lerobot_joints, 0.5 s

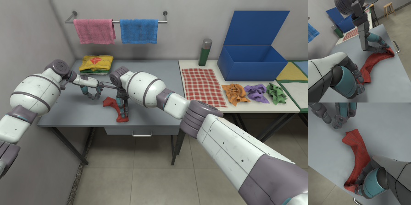R joints 63 -2 -68 55 50 -88 48, 651 183 822, -63 -5 -78, 78 5 -63, 0, tips 22 47 154, 30 66 155, 6 62 155. L joints 47 38 -28 66 78 -75 -63, 749 366 873, 0 1 -100, -42 91 1, 4, tips 21 -46 153, 30 -70 154, 6 -70 154. Torso joints 565. Base. Head 0 49. Camera 111 0 1542, 66 0 -75, 0 -100 0
{"right_j1.pos": 63.1, "right_j2.pos": -2.2, "right_j3.pos": -68.1, "right_j4.pos": 54.9, "right_j5.pos": 50.5, "right_j6.pos": -88.2, "right_j7.pos": 47.5, "right_grip.pos": 0, "right_thumb_x.pos": 21.7, "right_thumb_y.pos": 47.0, "right_thumb_z.pos": 154.4, "right_index_x.pos": 30.4, "right_index_y.pos": 66.0, "right_index_z.pos": 155.3, "right_middle_x.pos": 5.8, "right_middle_y.pos": 61.5, "right_middle_z.pos": 154.7, "left_j1.pos": 47.3, "left_j2.pos": 37.9, "left_j3.pos": -28.5, "left_j4.pos": 65.7, "left_j5.pos": 78.2, "left_j6.pos": -75.4, "left_j7.pos": -63.4, "left_grip.pos": 4, "left_thumb_x.pos": 21.0, "left_thumb_y.pos": -45.6, "left_thumb_z.pos": 153.2, "left_index_x.pos": 29.8, "left_index_y.pos": -70.4, "left_index_z.pos": 154.1, "left_middle_x.pos": 5.7, "left_middle_y.pos": -70.4, "left_middle_z.pos": 154.3, "t1.pos": 564.6, "forward.pos": 0.0, "left.pos": 0.0, "turn_left.pos": 0.0, "pan.pos": -0.1, "tilt.pos": 48.6}

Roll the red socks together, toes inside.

{"right_j1.pos": 64.8, "right_j2.pos": -3.8, "right_j3.pos": -69.8, "right_j4.pos": 49.6, "right_j5.pos": 54.8, "right_j6.pos": -87.6, "right_j7.pos": 45.3, "right_grip.pos": 0, "right_thumb_x.pos": 23.3, "right_thumb_y.pos": 67.0, "right_thumb_z.pos": 147.8, "right_index_x.pos": 29.3, "right_index_y.pos": 54.0, "right_index_z.pos": 150.7, "right_middle_x.pos": 6.4, "right_middle_y.pos": 55.5, "right_middle_z.pos": 151.7, "left_j1.pos": 47.2, "left_j2.pos": 37.8, "left_j3.pos": -28.5, "left_j4.pos": 65.6, "left_j5.pos": 78.2, "left_j6.pos": -75.3, "left_j7.pos": -63.4, "left_grip.pos": 4, "left_thumb_x.pos": 21.8, "left_thumb_y.pos": -45.1, "left_thumb_z.pos": 153.2, "left_index_x.pos": 29.8, "left_index_y.pos": -70.5, "left_index_z.pos": 154.1, "left_middle_x.pos": 5.7, "left_middle_y.pos": -70.5, "left_middle_z.pos": 154.3, "t1.pos": 565.1, "forward.pos": -0.1, "left.pos": 0.0, "turn_left.pos": 0.0, "pan.pos": 0.0, "tilt.pos": 48.6}
